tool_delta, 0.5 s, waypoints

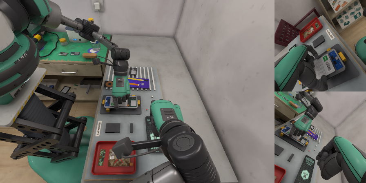R 73 356 192, -1 97 25, -2 -25 97, 0, tips 21 44 80, 18 48 125, 6 44 74, -10 40 66, -22 39 60. L -61 495 362, -1 100 2, -5 -2 100, 34, tips 15 -13 113, 16 -79 113, 7 -45 63, -10 -43 56, -22 -42 51. Base. Camera 538, 5 75 66, 100 -6 0

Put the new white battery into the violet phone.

R500500500t501500500i499500500m500500500r500500500l500500500 L499500493500500499497t501493494i499496501m499501511r500503510l501503508 B500500500
